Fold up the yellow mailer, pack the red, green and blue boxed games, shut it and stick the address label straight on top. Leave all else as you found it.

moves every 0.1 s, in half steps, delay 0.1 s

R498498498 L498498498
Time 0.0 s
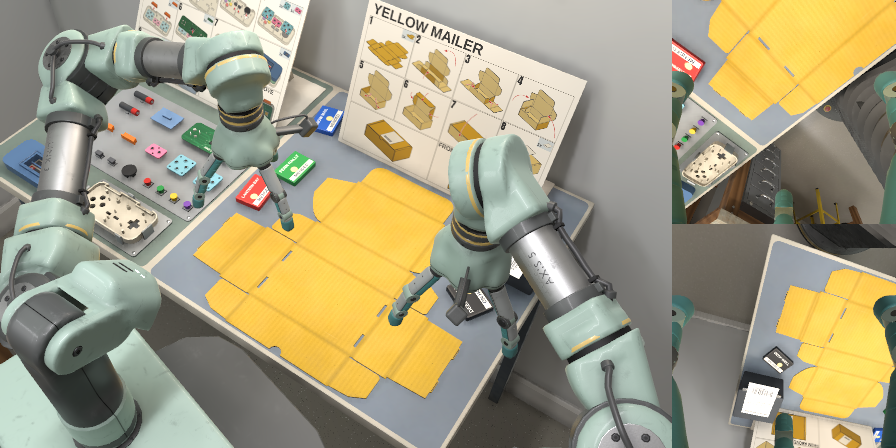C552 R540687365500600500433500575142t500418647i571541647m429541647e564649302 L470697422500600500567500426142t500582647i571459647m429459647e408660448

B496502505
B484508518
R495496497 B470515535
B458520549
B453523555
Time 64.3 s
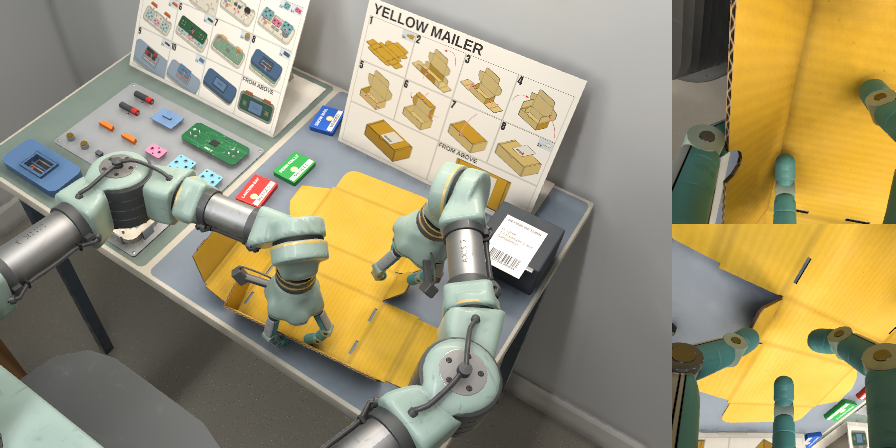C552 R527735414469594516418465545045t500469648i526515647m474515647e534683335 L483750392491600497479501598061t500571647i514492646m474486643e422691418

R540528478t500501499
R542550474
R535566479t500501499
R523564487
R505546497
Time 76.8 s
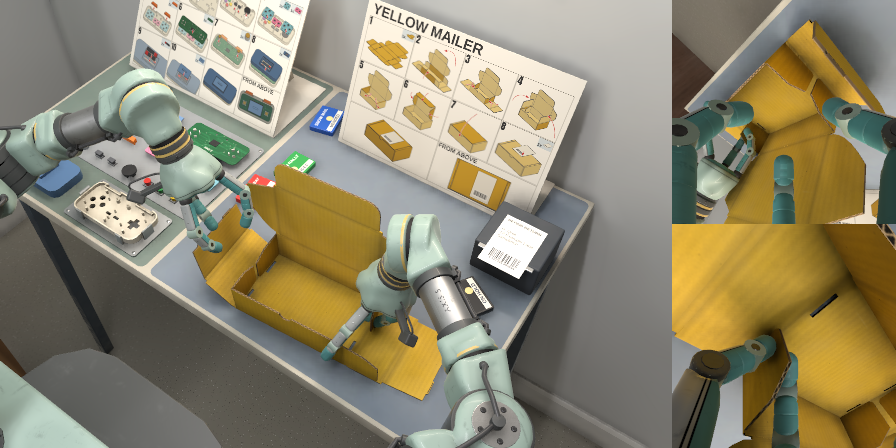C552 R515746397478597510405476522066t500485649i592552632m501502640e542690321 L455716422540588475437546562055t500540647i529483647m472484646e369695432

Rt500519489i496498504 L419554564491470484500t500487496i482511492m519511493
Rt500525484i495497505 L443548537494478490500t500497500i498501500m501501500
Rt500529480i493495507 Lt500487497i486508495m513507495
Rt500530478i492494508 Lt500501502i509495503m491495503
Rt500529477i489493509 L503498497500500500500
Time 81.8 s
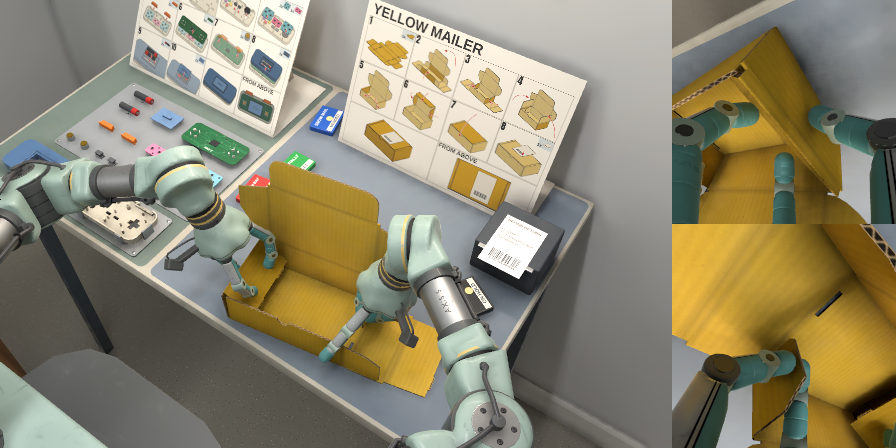C552 R515746396477597510405476522070t500502640i598556627m500514642e542690321 L466740414534594494416533543045t500530647i528485647m474485646e381707429

L504518499505498532500
L502518500505498532500i499502500
L500518500505500532500
L493520503504500528500i498502500
L489520504501500523500
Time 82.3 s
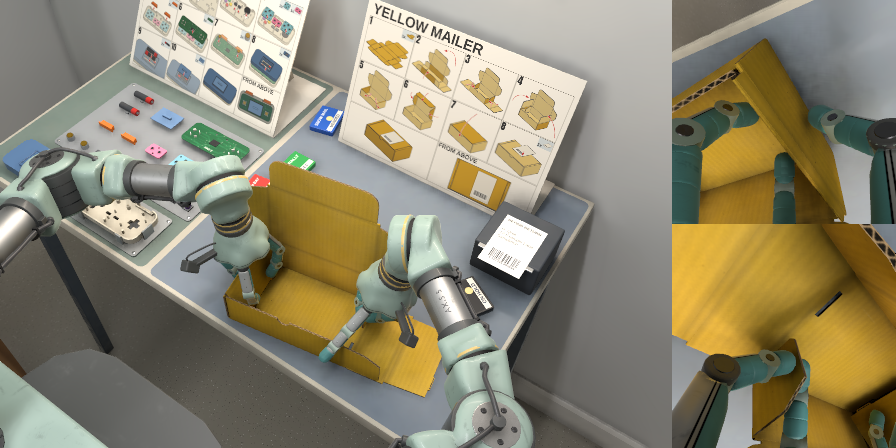C552 R515746396477597510405476522070t500502640i598557627m500514642e542690321 L467745414510600498410510543045t500530647i528485647m474485646e393700429

L489516504501500515500
Li499503499
Li499503499m500501501
hold
hold
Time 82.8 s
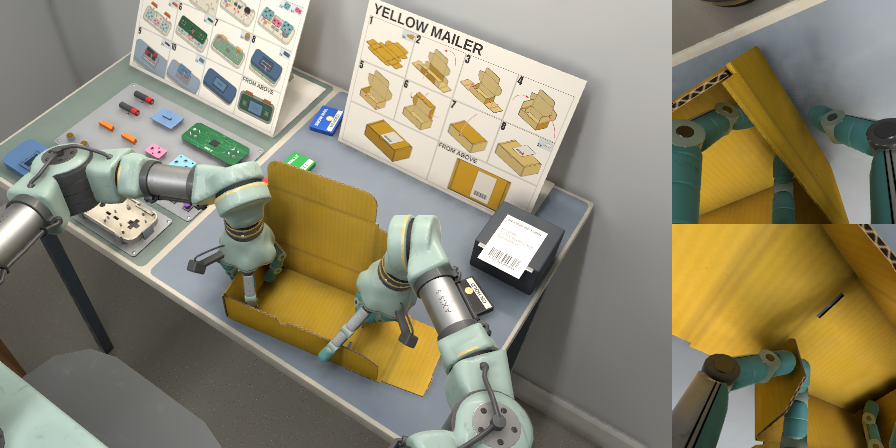C552 R515746396478597510405476522070t500502640i597557627m500514642e542690321 L465748415499600499410499543045t500530647i527484647m474484647e398697428

L496502501t500495500i495504500m504504500
L494502501i496503500m505504500
L493504503t500495500i496503500
Lt500495500i495504499m505504499
L494504501t500495500i495504499m506505499
Lt500495500i495504499
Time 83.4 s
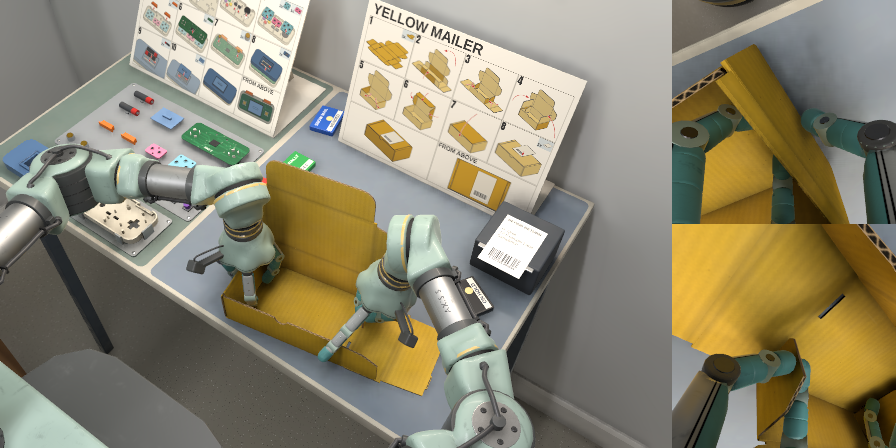C552 R515746396478597510405476522070t500502640i598557627m500514642e542690321 L465748415499600499410499543036t500523647i524485647m477485647e397697428

L492504500t500501500i495504499m505505499
Lm506505499
Li495505500
L496498499m505505499
L496498499i495505499m505505499
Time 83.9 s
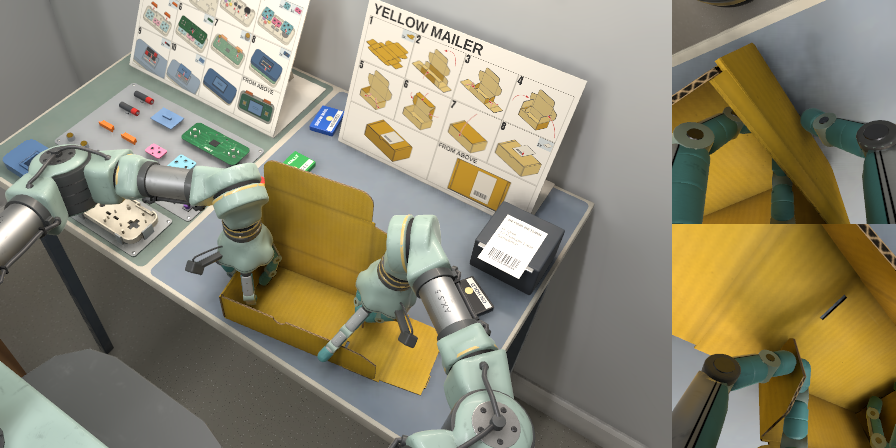C552 R515746396478597510405476522071t500502640i598558626m500514642e542690321 L465749415499600499410499543031t500524647i520487648m481487648e396698428

L496500499i494505499m506505499
L496500499t500499500i493505499m506505499
L496498499i494505499m506506499
Li493506499m506506499
L496500501i493506498m507506498
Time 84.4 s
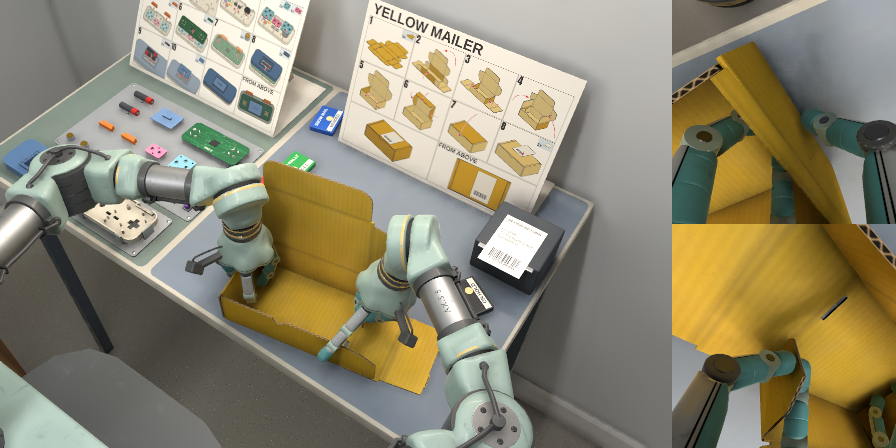C552 R515746396478597510405476522071t500502640i598558626m500515642e542690321 L465749415499600499410499543026t500524647i516488648m484489648e397698428

Li493506498m508506498
Li492507498m508507498
L496500499
Li493507498m508507498
Li492507498
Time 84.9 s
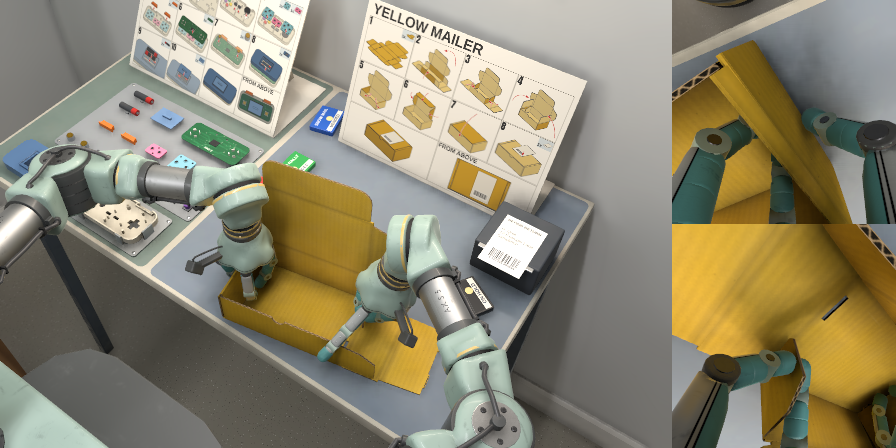C552 R515746396478597510405476522071t500502640i598558626m500515642e542690321 L465749415499600499410499543019t500525647i512491649m489491649e396698428

Lt500498499i495505497m505505497
Lt500484493i481514486m520514485
Rt500488506i502500498m496496499 Lt500472485i469521471m532521470
Rt500484503i503499498m491505499 Lt500465479i465524463m536524462
Rt500480505i503498498 Lt500468481i465522464m535522463
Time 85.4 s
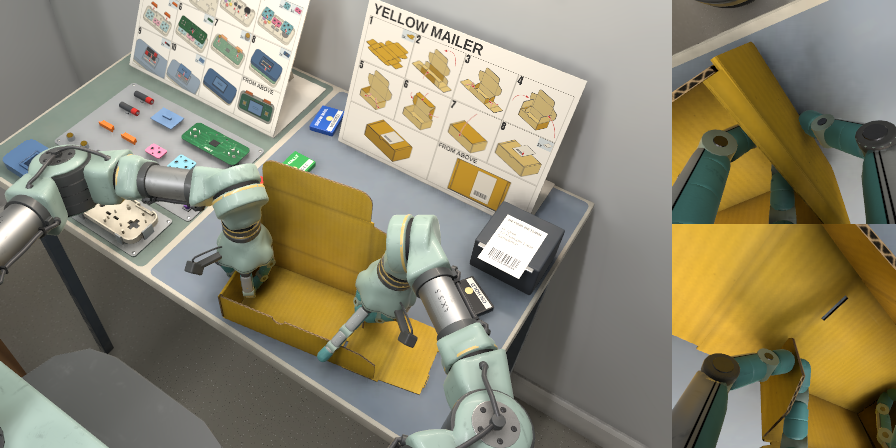C552 R515746396478597510405476522070t500498642i598557626m499514641e542690321 L464749416498600499410499543006t500520645i506496645m495496645e396698428

Rt500469508i502499498m492507498 Lt500474484i466520465m534520464
Rt500467507i498500501m487505502
Rt500467504m482502505
Rt500468499m484499506
Rt500469496m490498504
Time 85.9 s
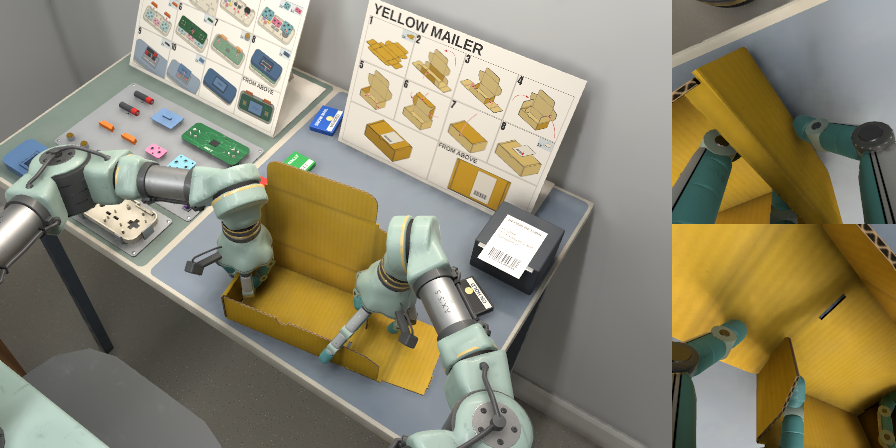C552 R515746396478597510405476522108t500454651i597556627m480520643e542690321 L464749416499600499410499543002t500516643i505497645m496497645e396698429

Rt500469494
Rt500469490
Rt500470488
Rt500478489
Rt500493498
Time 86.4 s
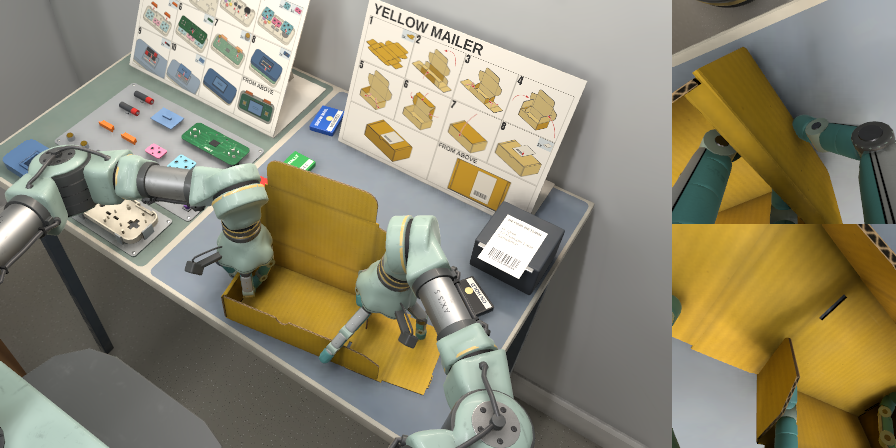C552 R515747396478597510405476522141t500408639i597556627m474518646e542690321 L464749416499600499410499543002t500516643i505497645m496497645e396698428

Rt500513507m500499500
Rt500520509m499499500
Rt500518507m499499500
R498498498t500525507
Rt500528506
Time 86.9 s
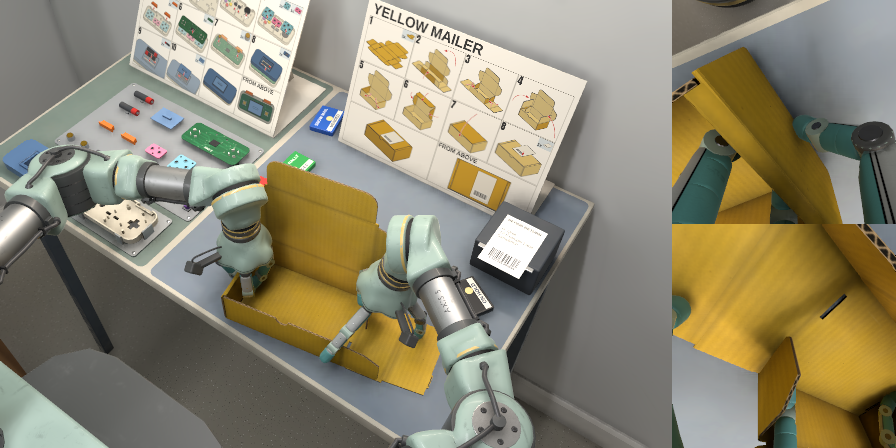C552 R516746396479597510405477522134t500419645i597556627m473517646e542690321 L464749415499600499410499543002t500516643i505497645m496497645e396698429

Rt500528505
Rt500515503
Rt500493500
Rt500472495
Rt500464490
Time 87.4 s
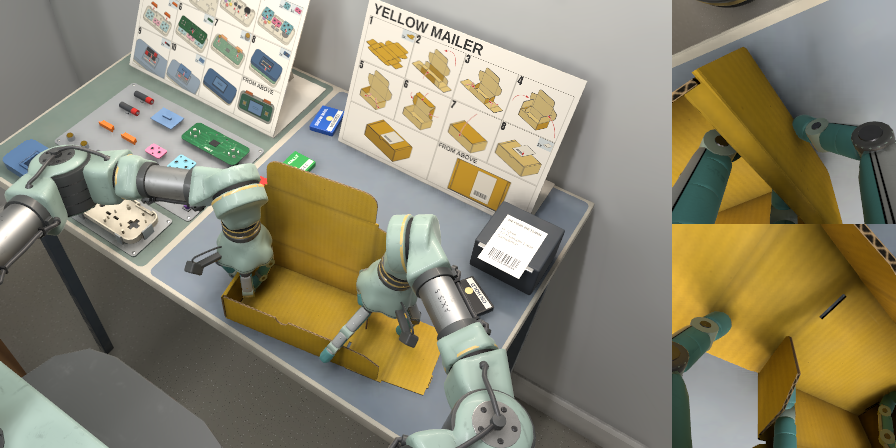C552 R515746396478597510405477522118t500443651i597556627m473517646e542689321 L464749416499600499410499543002t500516643i505497645m496497645e396698428

R499486494 Lt500476485
R496462489t500472485
R486432481500496500500t500495497
R472422469500492498500t500512505m500499500
R444432463501474494500t500520509
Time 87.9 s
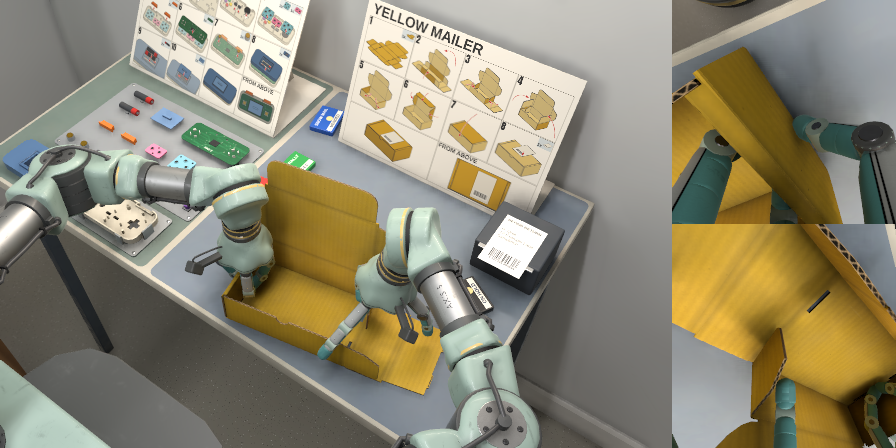C552 R514739394478597510405477521142t500404638i597556627m473517646e543687320 L464749416499600499410499543002t500516643i505497645m496497645e396698429

R412454463503450488500t500515506
R384476467503428484500t500507503
R372486468504418482500
R369488470506416483500
R370490468506416481500t500501500
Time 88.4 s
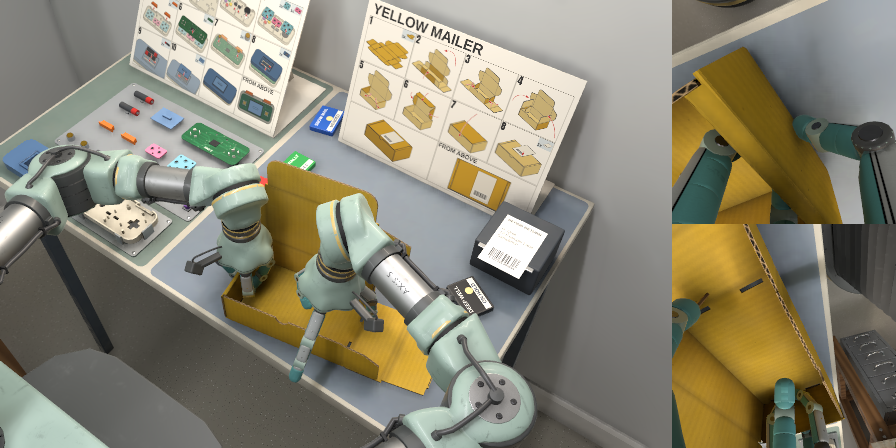C552 R493731387485599504404486477131t500423646i597556627m473517646e541678324 L464749416499600499410499543002t500516643i505497645m496497645e396698429

R370490466506416481500
R369490463506416481500
R370490466506418483500
R371490470504420482500
R386496488503436486500
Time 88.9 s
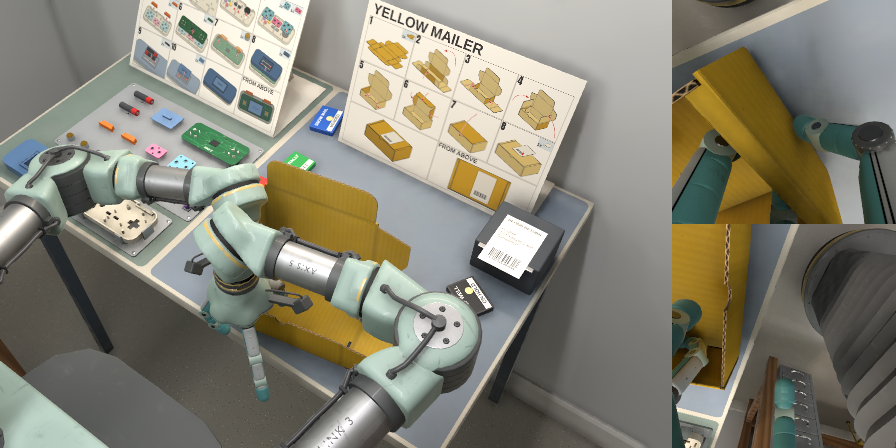C552 R465729380498600503437501422131t500424646i597556627m473517646e528670341 L464749416499600499410499543002t500516643i505497645m496497645e396698429

R407502515502458492500
R441508536501480496500
R475510548
R496506538
R504502519
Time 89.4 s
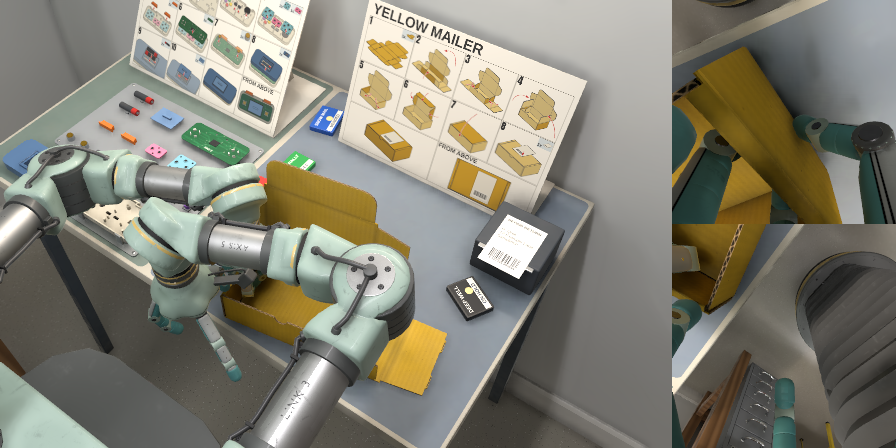C552 R449731385503600504459505409131t500424646i597556627m473516646e512666355 L464749416499600499410499543002t500516643i505497645m496497645e396698429

hold
R500498498
Re502512500
hold
hold
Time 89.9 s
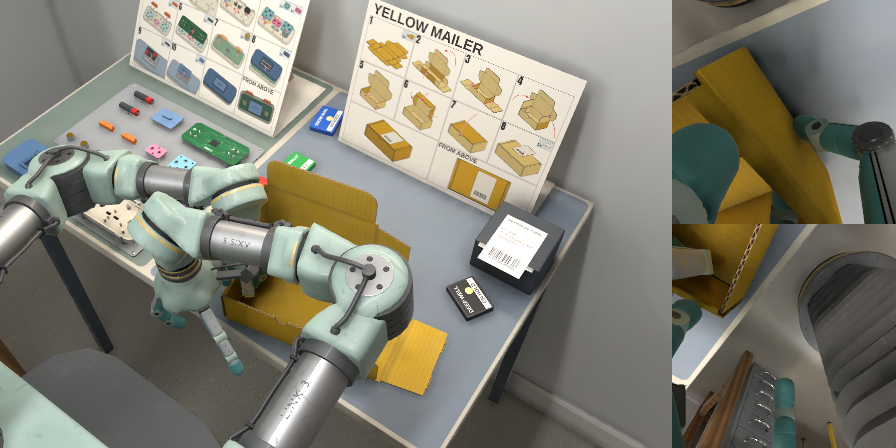C552 R450731387503600504459505409131t500424646i597556627m473516646e511667355 L464749416499600499410499543002t500516643i505497645m496497645e396698429

R500498498t500501500i497498503m495502501
R501506496i468482519m462521500
R499512494m463521500
R499516494
R499516496
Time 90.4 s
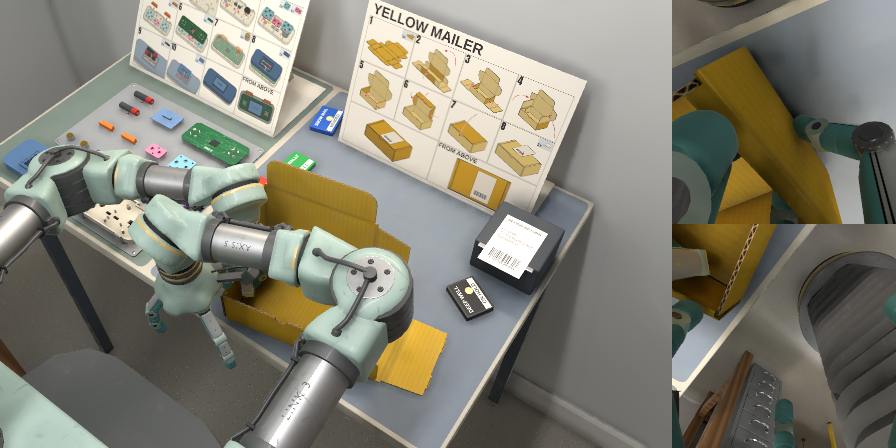C552 R450733387503600504458505409134t500425646i571541644m441534648e511669356 L464749416499600499410499543002t500516643i505497645m496497645e396698429

R500516498
R500516498
R501518496
R501520496
R501524496t500501501
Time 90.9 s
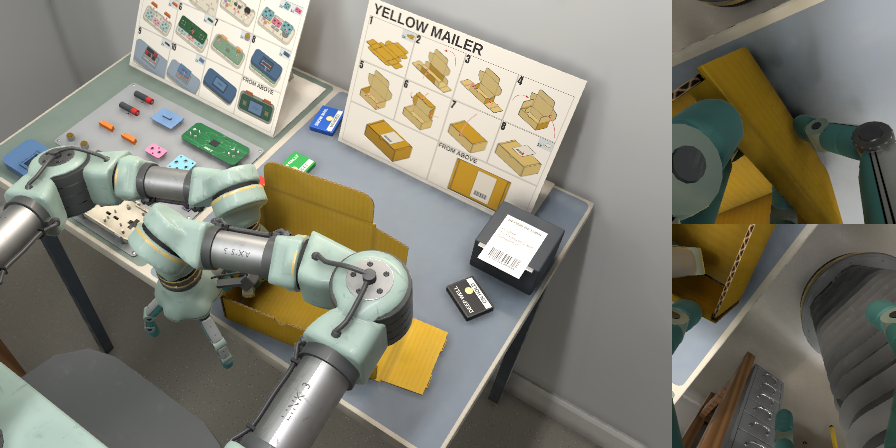C552 R449735387503600507459507409135t500423646i565538646m435537646e511671356 L464750416499600499410499543002t500516643i505497645m496497645e396699428

R502526498
R502530498t500503501
R502532498t500504502
Rt500505502
Rt500506503
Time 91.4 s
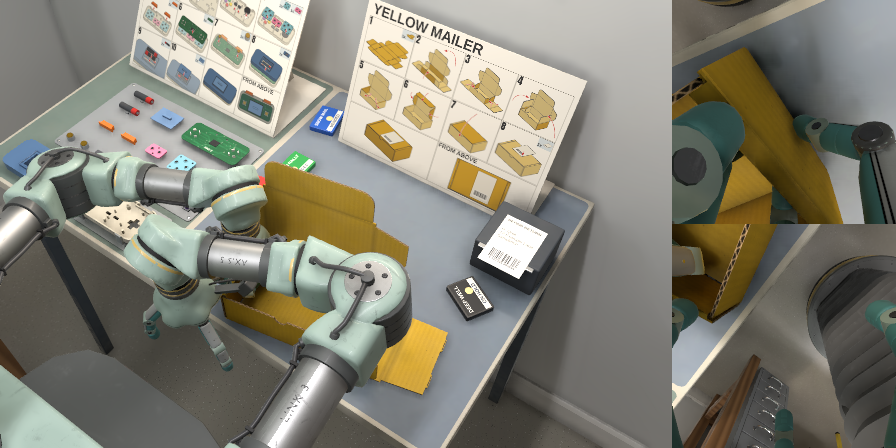C552 R449737387505599511458512410136t500422645i565538646m435537646e511671356 L464750416499600499410499543002t500516643i505497645m495497645e396699428

R504528501484500507500
Rt500507503
Rt500507503
Rt500508503 Lt500481489i473516476m528516475
Rt500508504 L499488496t500493497i490506493m511506493
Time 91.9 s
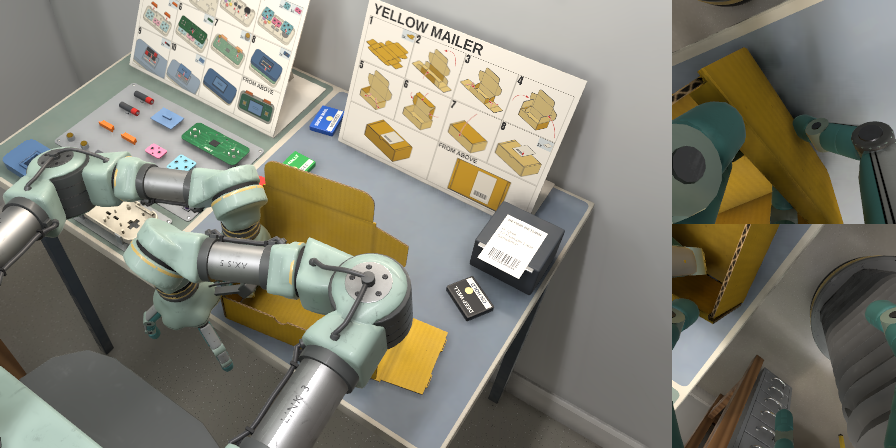C552 R449737387505599513458514410136t500422645i565538646m435537646e511671356 L464750416499600499410499543002t500516643i505497645m495497645e396699428

R504530499t500509504 Lt500501500i501500500m499500500
R505532497 Lt500502500i502499500m499499500
R502532498t500510503 L500494498t500502499i502499499m498499499
R502532498 L500496500t500503499i503499499m497499499
Lt500515501i516491500m483491500
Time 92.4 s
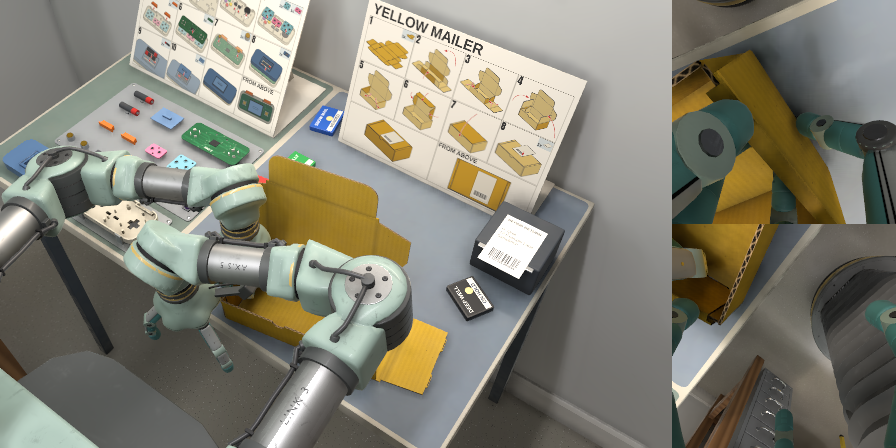C552 R449737387505599513458514410136t500422646i565538646m435537646e512672356 L464749415499600499410499543009t500520644i508495645m493495646e396698428

Rt500512504 Lt500517502i519490501m481489500
R502530498t500513504 L500500502t500511502i515492501m485491501
R503530497t500515504 Lt500502502
Rt500516504 Lt500496501
Rt500517504 Lt500495500
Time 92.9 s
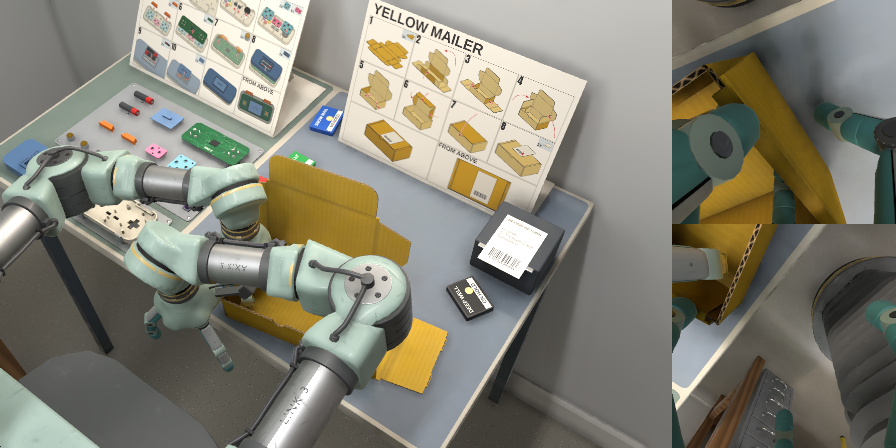C552 R449738387505599514458515410137t500420646i565538646m435537646e511672356 L464749415499600499410499543046t500534646i525486646m475485646e396698428

Rt500518504
Rt500519504 Lt500498500
R501526494
R501516494t500520504
R501502494 L500500500
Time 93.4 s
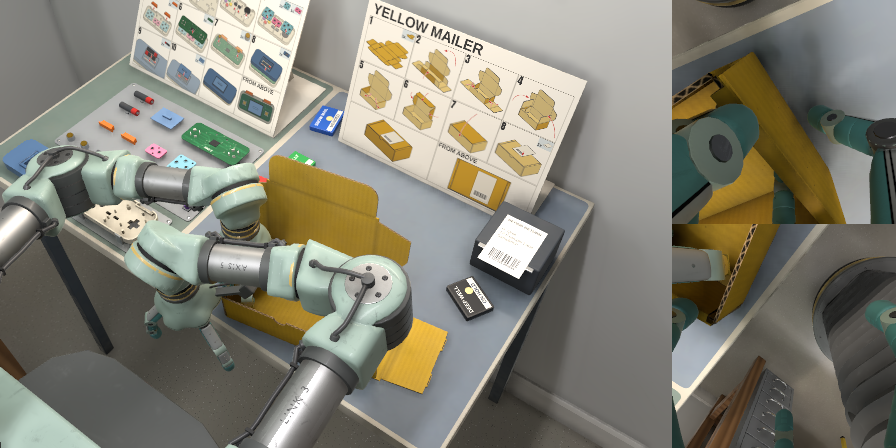C552 R449738387505599514458515410136t500422646i565538646m435537646e511672356 L464749415499600499410499543044t500530646i526485646m474485646e396698429

R501490494t500521504
R500480492t500520504
R498470489
R498464489
R499468494t500497500
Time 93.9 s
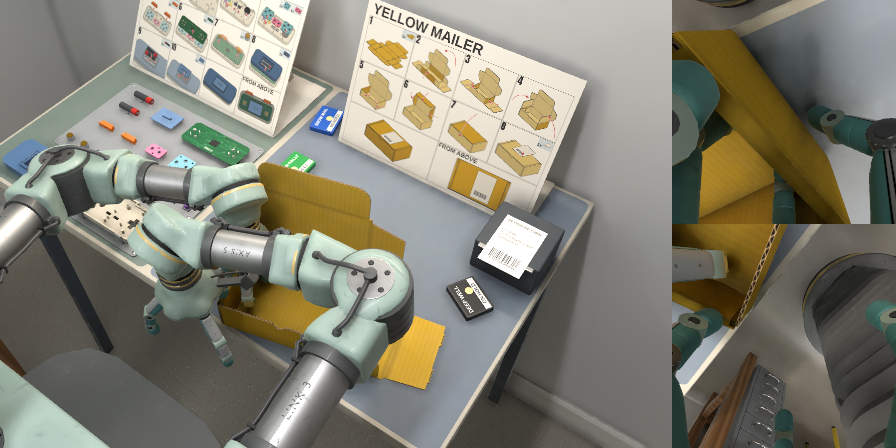C552 R449734387503600507458507409124t500441650i565538646m435537646e512670356 L464749416499600499410499543043t500530646i526485646m474485646e396698429

Rt500486497
Rt500485497
Rt500489497
Rt500495499
hold
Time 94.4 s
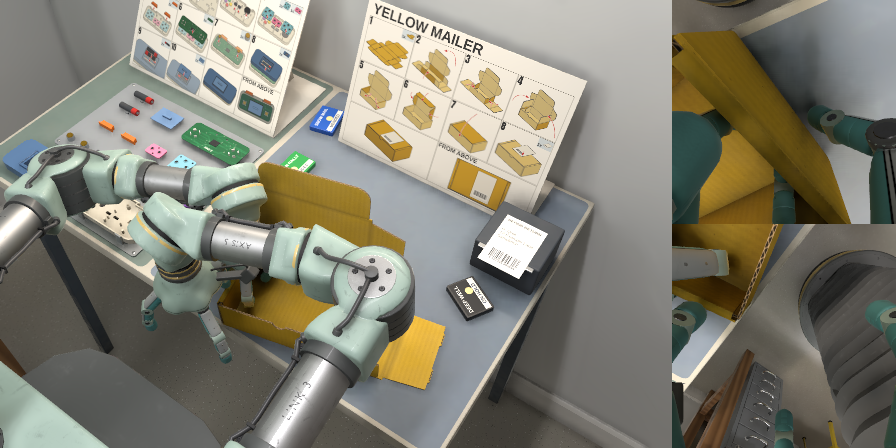C552 R449731387502600505458505409133t500426647i565538646m435537646e512668355 L464749416499600499410499543043t500530646i526485646m474485646e396698429

hold
R500498498 L501498496
hold
R503500497
L501496496
R501498496
hold
L500498498
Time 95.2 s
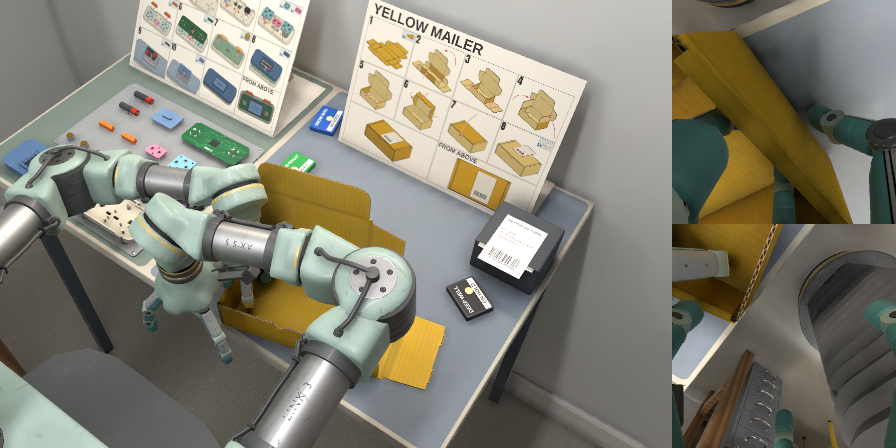C552 R450731386502600504458505409134t500425647i565538646m435537646e512668355 L464749415499600499410499543043t500530646i526485646m474485646e396698428

Lt500495500i497502500m504502500
L498498500
L496498499t500495500i497502500m504503500
Lt500495500i496502500m504503500
L496496499t500495500m504503500
Lt500495500i496502500m504502500
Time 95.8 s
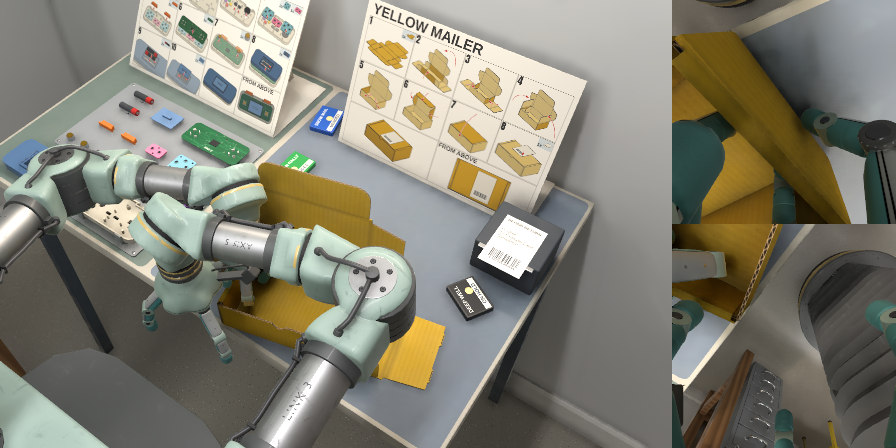C552 R450731386502600505458505409134t500425647i565538646m435537646e512668355 L464749416499600499410499543033t500524646i522487646m479488647e396698429

Lt500495500i496502500m504502500
Lt500495500m504502500
Lt500495500i496502500m504502500
Lt500495500m504502500
Lt500499500i496502500m504503500
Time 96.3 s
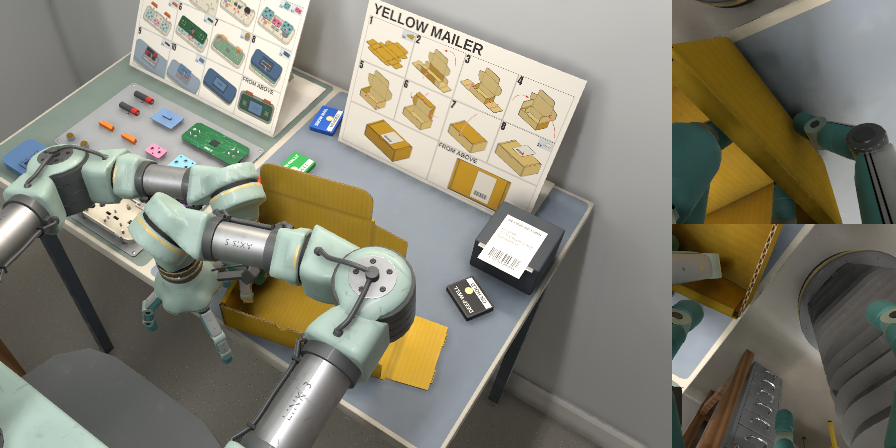C552 R450731386502600505458505409134t500425647i565538646m435537646e512668355 L464749416499600499410500543021t500516647i517490646m484491647e396698429

Lt500501500i496503500m504503500
L500498498i496503500m500501500
L504500501500504500500i496503500
L509498504500508500500i495504499
L512498509500512500500i495504499
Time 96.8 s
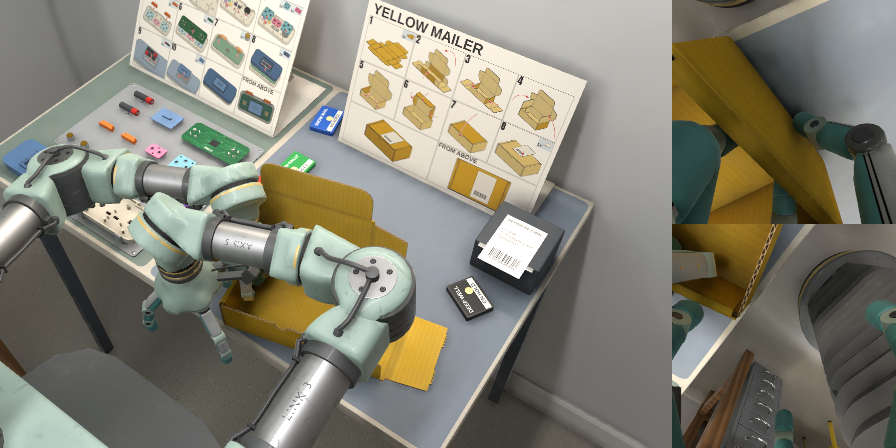C552 R450731386502600505458505409134t500425647i565538646m435537646e512668355 L464749416499600499410500544016t500517647i513491647m487493647e396698429

L518498512500514500500t500499499i495504499
L519498514500516500500i495504499
L521498515500518500500i495504499
L521498515500518500500i495504499
L520498512500516500500m501500499
